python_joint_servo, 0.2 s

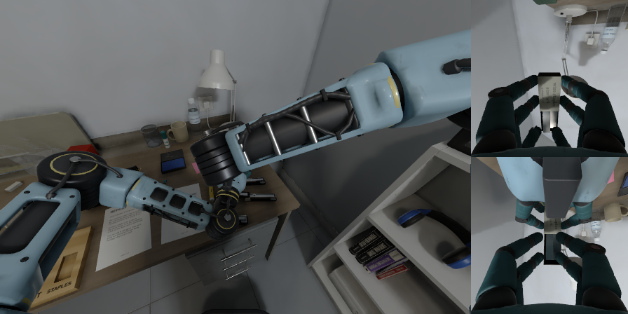R joints 136 7 -116 114 72 -78 28, 499 -6 260, 82 -15 -54, 18 98 -1, 18, tips 18 -17 131, 19 17 131, -19 17 131, -19 -17 131. L joints 88 21 -117 118 -20 -92 22, 529 -6 194, 98 -18 8, 18 98 1, 29, tips 19 22 131, 19 -23 131, -19 -22 131, -19 23 131. Torso joints 588. Base. Head 0 42. Camera 137 1 545, 74 0 -67, 0 -100 0
right.servo_j([2.378, 0.116, -2.025, 1.990, 1.254, -1.367, 0.489])
right.gripper.move(0.018)
right.move_thumb(0.018, -0.017, 0.131)
right.move_index(0.019, 0.017, 0.131)
right.move_middle(-0.019, 0.017, 0.131)
right.move_ring(-0.019, -0.017, 0.131)
left.servo_j([1.531, 0.365, -2.037, 2.055, -0.346, -1.606, 0.386])
left.gripper.move(0.029)
left.move_thumb(0.019, 0.022, 0.131)
left.move_index(0.019, -0.023, 0.131)
left.move_middle(-0.019, -0.022, 0.131)
left.move_ring(-0.019, 0.023, 0.131)
torso.move(0.588)
base.move(0.000, 0.000, 0.000)
head.move(0.001, 0.732)

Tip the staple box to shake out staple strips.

right.servo_j([2.347, 0.185, -1.960, 1.909, 1.420, -1.338, 0.305])
right.move_thumb(0.018, -0.018, 0.131)
left.servo_j([1.563, 0.415, -1.948, 2.163, -0.128, -1.575, 0.301])
left.gripper.move(0.014)
left.move_thumb(0.019, 0.016, 0.129)
left.move_index(0.019, -0.014, 0.128)
left.move_middle(-0.019, -0.014, 0.128)
left.move_ring(-0.019, 0.015, 0.128)
torso.move(0.587)
head.move(0.002, 0.732)
